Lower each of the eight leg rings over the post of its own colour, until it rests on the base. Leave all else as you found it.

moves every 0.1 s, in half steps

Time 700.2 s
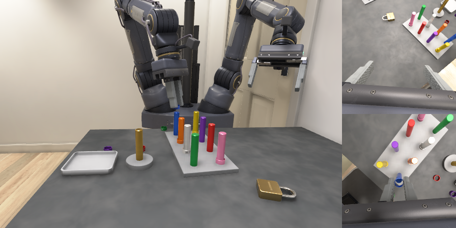C515 R505532391519597486442500419019e458449464 L571517392467582452417500556110e583439492

hold
hold
R497504501
R497510501
R497514501
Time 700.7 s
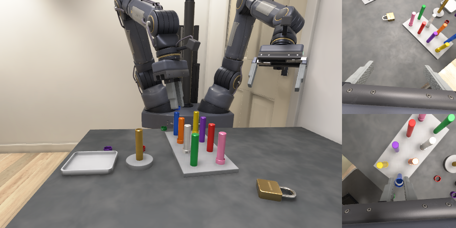C515 R505533391519597486442500419019e458449463 L571517392467582452417500556110e583439492

R499516502
R500512500
hold
R499498502
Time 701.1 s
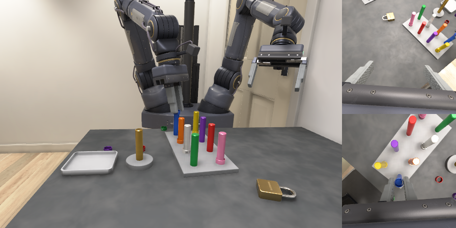C515 R505536391519597486442500419019e458450462 L571517392467582452417500556110e583439492

hold
hold
hold
R501510503
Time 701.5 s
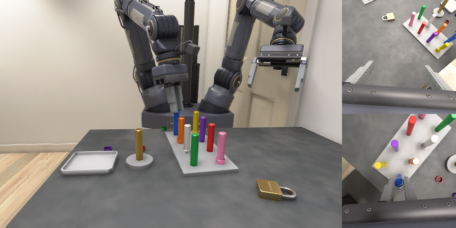C515 R505536391519597486442500419019e458450463 L571517392467582452417500556110e583439492

R501522503
R499536502
R499544502
R499550502
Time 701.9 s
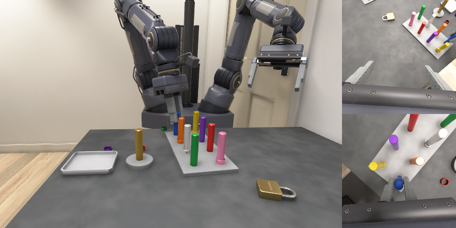C515 R505544391519597486442500419019e459451460 L571517392467582452417500556110e583439492

R499548502
R499538502
R499526502500498500518
R499514502
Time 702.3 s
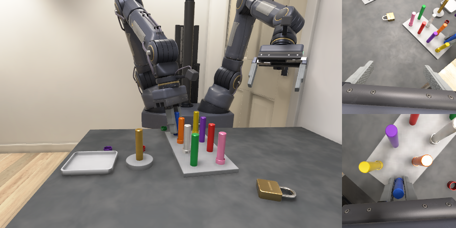C515 R505552391519597487442500418019e460453457 L571517392467582452417500556110e583439492

hold
R500502500
R500500500
hold
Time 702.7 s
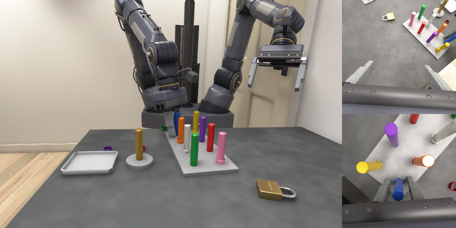C515 R505553391519597487443500418037e460454456 L571517392467582452417500556110e583439492

hold
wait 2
R495492507
R488484512
R479474524498494499500
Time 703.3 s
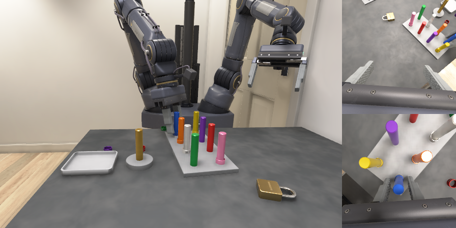C515 R503550392520597486443500418037e459453458 L571517392467582452417500556110e583439492

R472468534498486499500
R475472544500476500500
R480482548500470500500
R482494551500468500500
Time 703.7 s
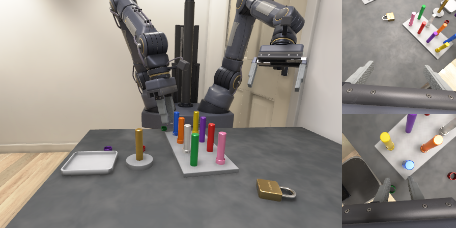C515 R498546401522597489459499409037e453449465 L571517392467582452417500556110e583439492

R481502550500470500500
R485506539500480500500
R489506526
R494504513
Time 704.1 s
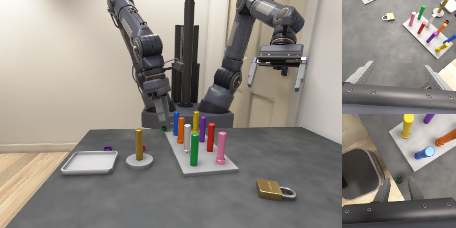C515 R496547408523597492470499405037e449448470 L571517392467582452417500556110e583439492

hold
hold
hold
R499512502502498501500
R499526502e496512479
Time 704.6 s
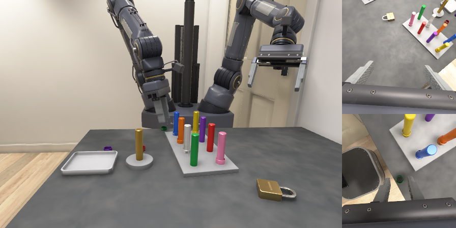C515 R495548409523597492470500405037e449448470 L571517392467582452417500556110e583439492

R500532500502498501500
R499530502500498500477
R499522502500500500500
R501510503
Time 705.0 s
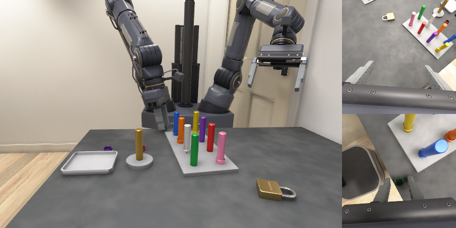C515 R495555409523597494471500404036e448450466 L571517392467582452417500556110e583439492

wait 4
R499498502500500500494
hold
hold
R499488502
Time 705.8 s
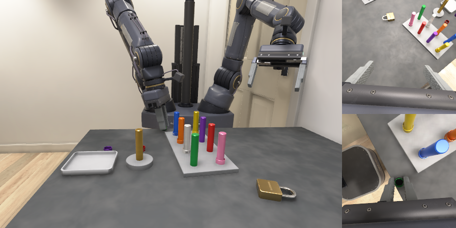C515 R495555409523597494471500404019e449450465 L571517392467582452417500556110e583439492

R500474500
R502448494500504500500
R504430485500508500500
R511422463500512500500
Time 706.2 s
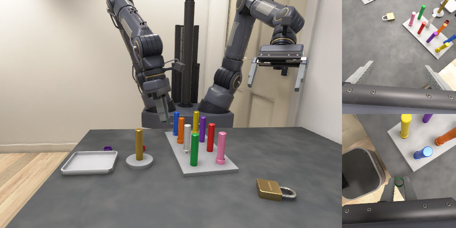C515 R495547408523597493469500405019e449448470 L571517392467582452417500556110e583438492

R518426442500514500500
R522440424500518500500
R524456413498520499500
R528472405498520499500
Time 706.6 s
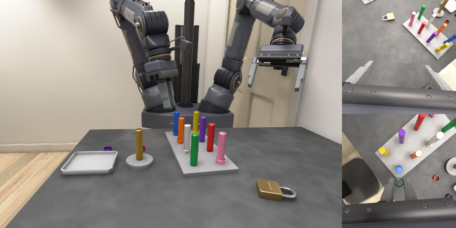C515 R500532392522597490457501410019e454450464 L571517392467582452417500556110e583439491

R528482403498520499500e538538431
R529490402498520499500e542546427
R529496402498520499500e548552429
R529502402497520501500e555562428
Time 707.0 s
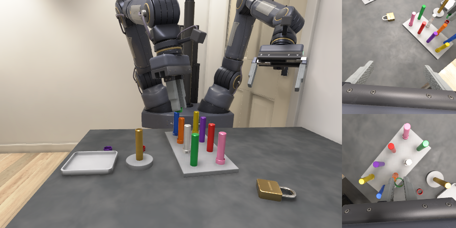C515 R506530370521597487444501417019e463459449 L571517392467582452417500556110e583438492

R528506405497516501500
R526508409498514499500
R523508421498510499500
R516506442498506499500
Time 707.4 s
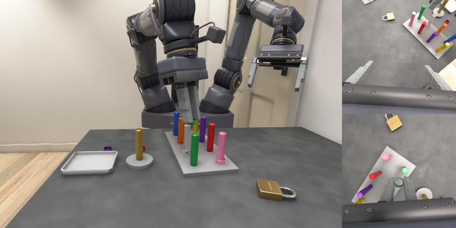C515 R511531353519597485436501423019e476476435 L571517392467582452417500556110e583439492

R509504465497504501500
R502500486
hold
R499498502
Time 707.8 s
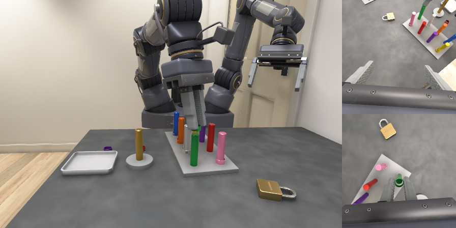C515 R513532347518597484434500425019e481483431 L571517392467582452417500556110e583439492

hold
hold
R498504504
R498508504
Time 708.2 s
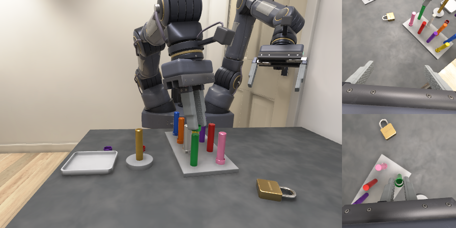C515 R513533347518597484434500424019e481483431 L571517392467582452417500556110e583439492

R498514504
R498516504
R498510504
hold
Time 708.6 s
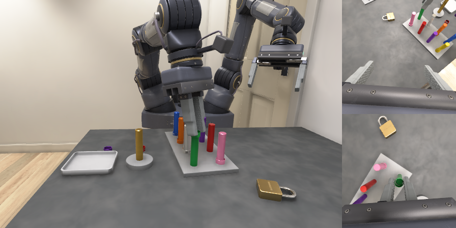C515 R513536347518597484434500425019e480482431 L571517392467582452417500556110e583439492

R499498502
hold
R499500502
R499510502
R499522502
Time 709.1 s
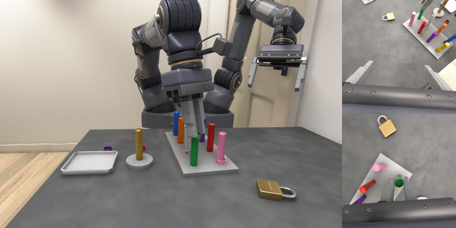C515 R513537347518597484434500424019e479483431 L571517392467582452417500556110e583439492

R499534502
R499544502
R499550502
R499550502
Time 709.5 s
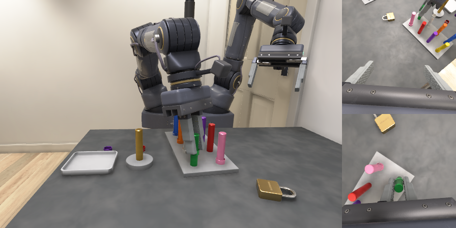C515 R513547347518597484434500424019e478484431 L571517392467582452417500556110e583439492

R499540502
R498526504500500500518
R498514504
R499506502
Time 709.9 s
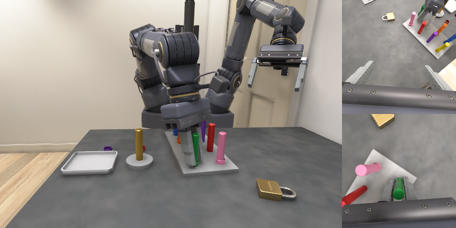C515 R513552347518597484434500424022e478485430 L571517392467582452417500556110e583439492

hold
hold
hold
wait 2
R496488505
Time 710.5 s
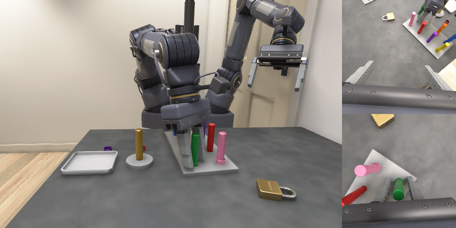C515 R513552347518597484434500424037e478485430 L571517392467582452417500556110e583439492

R489474511
R479452519500504500500
R467434525500510500500
R452424532500516500500
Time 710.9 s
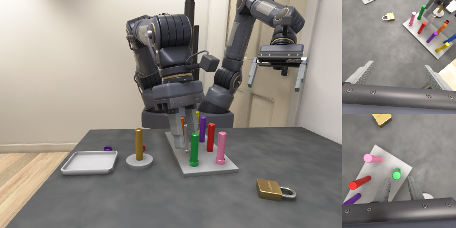C515 R508541351517597483431499428037e474477434 L571517392467582452417500556110e583439492

R435430535502522501500
R418448534502526501500
R407470534502528501500
R402494532504530502500e446468534
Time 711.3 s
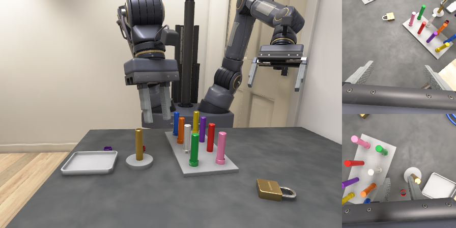C515 R490532358513597481418500443037e465465443 L571517392467582452417500556110e583439492

R398514530504532502500e448478530
R405532529502530501500
R411544529502526501500
R421548527502522501500
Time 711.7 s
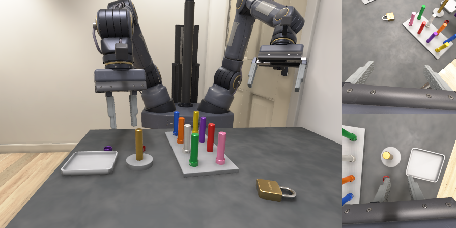C515 R470540363509598480408500461037e455461449 L571517392467582452417500556110e583439492

R429548524502518501500
R454536517500510500500
R473522512500504500500
R489508506
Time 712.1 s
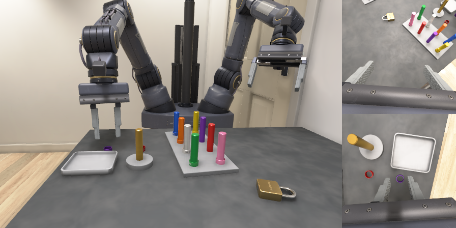C515 R461547366507598480405500467037e451460451 L571517392467582452417500556110e583439492

R497502503
hold
hold
R499512502
R499524502
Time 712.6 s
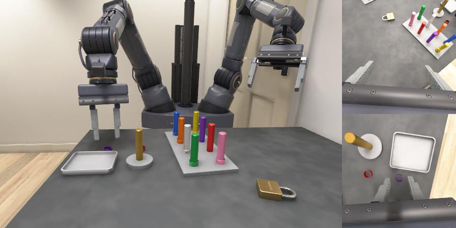C515 R461548366507598480406500467037e451461450 L571517392467582452417500556110e583439492

R499532502
R502530501499502502477
R502522501
R501508503500500500500
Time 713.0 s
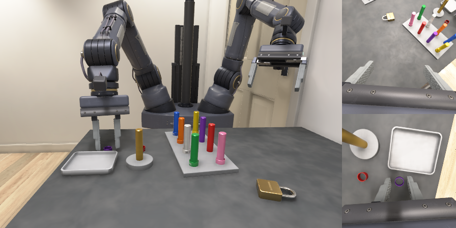C515 R461554366506598480405500468028e451463448 L571517392467582452417500556110e583439492

hold
R499500502
hold
R500500500500500500494
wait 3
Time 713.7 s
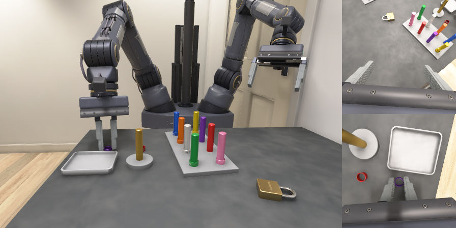C515 R461555366507598480405500468019e451463448 L571517392467582452417500556110e583439492

R501488503
R507474503500498500500
R529454508500492500500
R554444512500486500500
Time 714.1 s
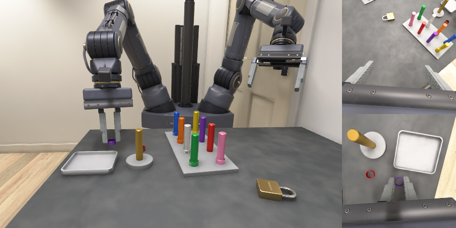C515 R465548367507598481407500464019e452461450 L571517392467582452417500556110e583439492

R575440517500478500500
R587440520500472500500
R595446523500468500500e519486511
R597450522500464500500e519490506
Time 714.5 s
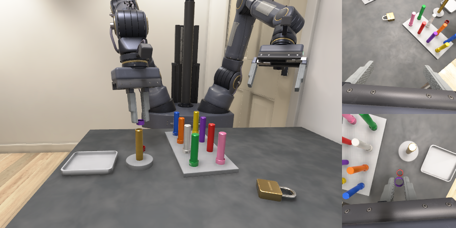C515 R484536371511598482416500445019e457456454 L571517392467582452417500556110e583439492

R597458522500464500500e524494499
R602464522500466500500e530498496
R603474523500468500500
R605484523500468500500
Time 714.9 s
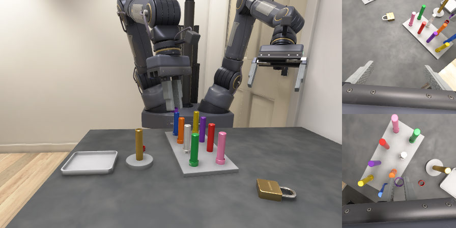C515 R505530376515598486432499426019e463455453 L571517392467582452417500556110e583439492

R595498521500474500500
R585508519501480498500
R563514516501488498500
R537512509
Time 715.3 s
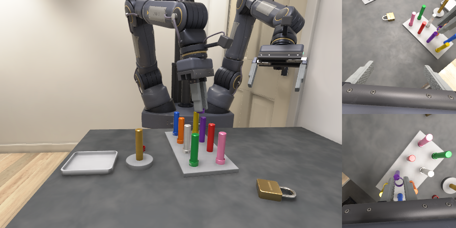C515 R521532379517598488442500418019e470457451 L571517392467582452417500556110e583439492

R515506504
hold
hold
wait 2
R499504502
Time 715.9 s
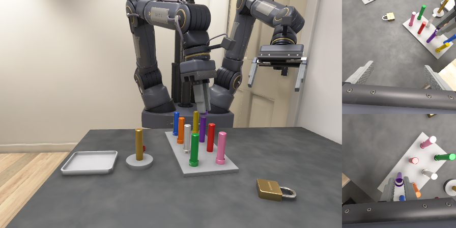C515 R522532379517598488442500418019e471457451 L571517392467582452417500556110e583439492

R499508502498498499500
R499514502
R499516502
hold
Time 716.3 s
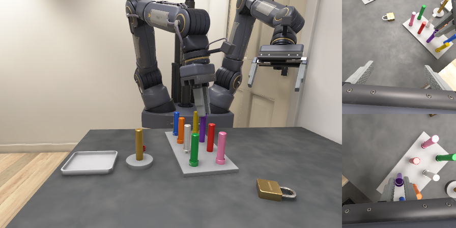C515 R522535379517598488443500418019e471458450 L571517392467582452417500556110e583439492

R499502502
hold
hold
R499510502
R499522502
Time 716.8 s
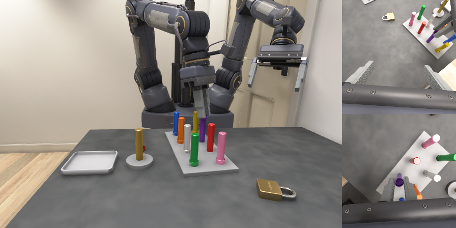C515 R522536379517598488443500418019e471458450 L571517392467582452417500556110e583439492

R497536501
R499546502
R498552504e499516482
R499548502e499516482
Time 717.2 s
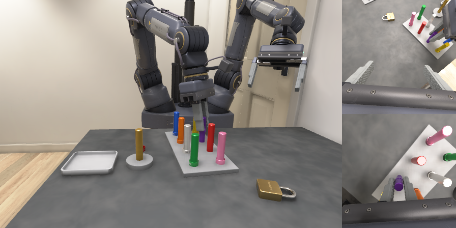C515 R522545379517598488443500418019e471460447 L571517392467582452417500556110e583439492

R499536502e502514486
R499526502500500500518e504510491
R499512502e502506494
R499504502e502504496
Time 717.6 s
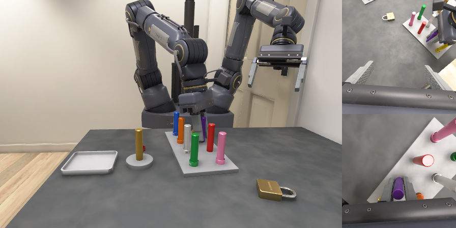C515 R522552379517598488443500418019e472462445 L571517392467582452417500556110e583439492

R499502502e502504496
Re502502496
hold
hold
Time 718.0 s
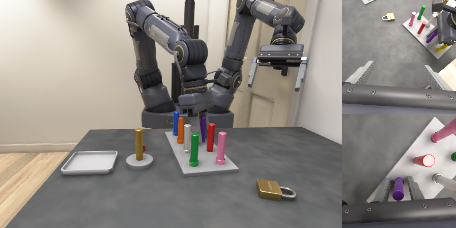C515 R522553379517598488443500418037e472462445 L571517392467582452417500556110e583438492

hold
hold
R499486502
R499472502
R499448502499502502500
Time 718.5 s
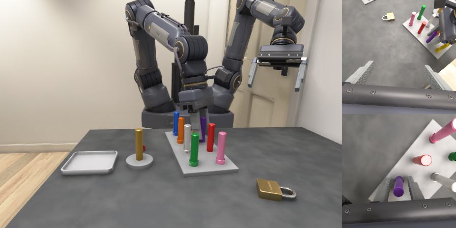C515 R522549380517598488443500418037e472461446 L571517392467582452417500556110e583438492

R494428499
R480414496500504500500
R465414491502504501500
R440438487502506501500
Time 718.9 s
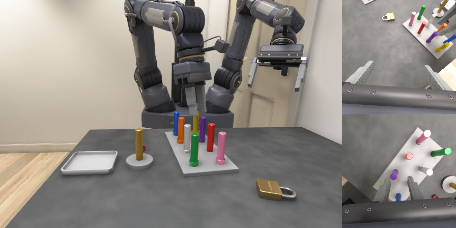C515 R517532378516598488440500420037e470457451 L571517392467582452417500556110e583438492

R421466481501506503500e463500504
R409500478501506503500
R407524478502506501500
R409544478502506501500
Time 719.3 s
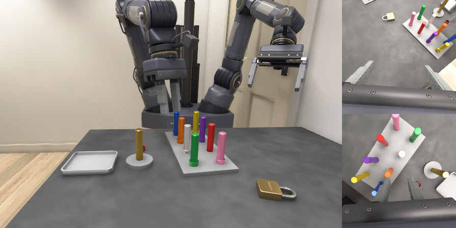C515 R498533373514598488437500423037e462457451 L571517392467582452417500556110e583439492

R417552480501506503500
R426556484501506503500
R438552487
R460540492
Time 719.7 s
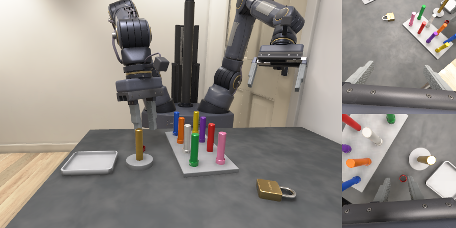C515 R483545369513599489434500425037e456461448 L571517392467582452417500556110e583439492

R479526498
R493512501
hold
R500498500
hold
R499500502
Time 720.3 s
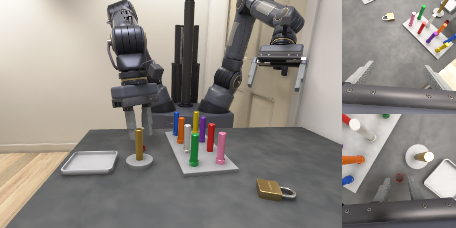C515 R482547369513598488434500424037e455463447 L571517392467582452417500556110e583439492

R499512502500502500500
R497524501
R498532499
R500530500500500500477
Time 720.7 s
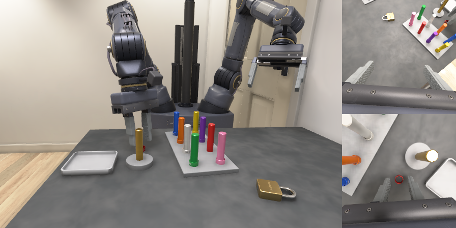C515 R482552368513599489434500425037e455464445 L571517392467582452417500556110e583439492

R499520502
R499508502
R499500502
hold
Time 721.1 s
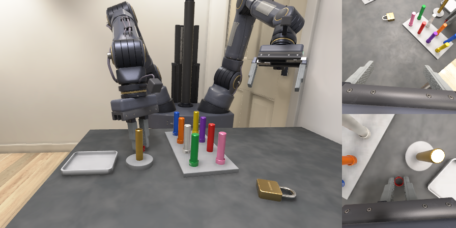C515 R482555368513599489434500425019e456465445 L571517392467582452417500556110e583439492

hold
R501500503500500500494
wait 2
R499488502
R502474501
R516452498500496500500e501492507
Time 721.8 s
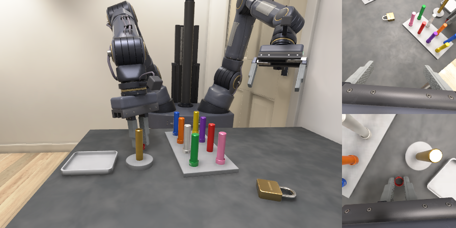C515 R482552368513599489434500425019e456464445 L571517392467582452417500556110e583439492

R533438499500494500500e508492506
R554434497500490500500
R570436495500488500500
R584442492500486500500
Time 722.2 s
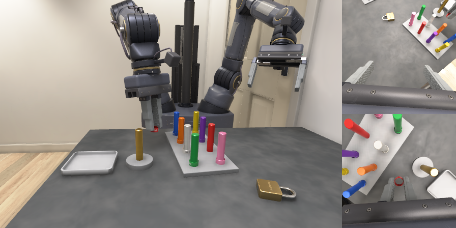C515 R492539368513599490439500421019e460463446 L571517392467582452417500556110e583439492

R590452493500486500500
R594464494500486500500
R594474494500486500500
R588488492498488499500
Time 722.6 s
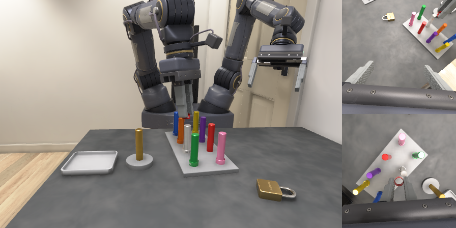C515 R509532366514599491447500415019e472465442 L571517392467582452417500556110e583439492

R579500493499492497500
R554508495501496498500
R533508499500498500500
R513504501
